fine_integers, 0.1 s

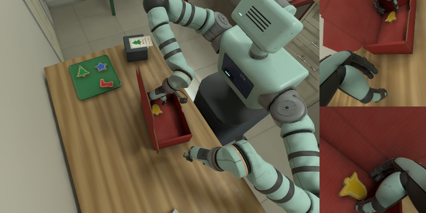R 482 -74 40, 0 0 -100, 94 -35 0, 55, tips 13 5 105, 18 73 105, 3 73 105. L 471 228 129, -10 13 -99, -62 77 17, 32, tips 13 -16 104, 18 -62 106, 4 -61 106. Base. Camera 680 285 759, -25 -41 -87, -89 44 5
48235,-7404,4046,25840,17856,-27,5550,1251,524,10454,1778,7333,10527,296,7335,10513,47076,22796,12860,10298,-28994,-2433,3249,1261,-1647,10425,1814,-6176,10559,379,-6137,10551,0,0,0

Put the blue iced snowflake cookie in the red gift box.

48103,-7580,8702,25841,17854,-44,5590,1234,539,10455,1774,7354,10526,300,7357,10516,47056,22782,12871,10302,-29001,-2449,3267,1197,-1653,10427,1811,-6181,10557,382,-6143,10547,0,2,0
